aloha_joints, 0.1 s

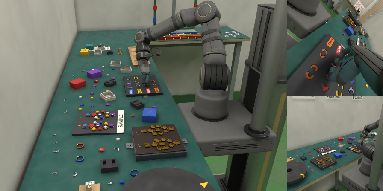R joints 104 35 65 108 0 78 -122, 301 -193 10, 0 0 -100, 10 100 0, 6, tips 15 26 91, 15 52 91, 5 37 59. Torso joints 395. Base. Camera 447 901 504, -11 -89 -45, -99 12 0
[1.813, 0.607, 1.129, 1.881, -0.003, 1.353, -2.128, 0.07, 0.015, 0.026, 0.091, 0.015, 0.052, 0.091, 0.005, 0.037, 0.059, 0.395, 0.000, 0.000, 0.000]

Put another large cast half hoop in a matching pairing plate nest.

[1.802, 0.551, 1.179, 1.909, 0.075, 1.312, -2.050, 0.16, 0.014, 0.021, 0.091, 0.014, 0.057, 0.091, 0.005, 0.037, 0.061, 0.395, 0.000, 0.000, 0.000]
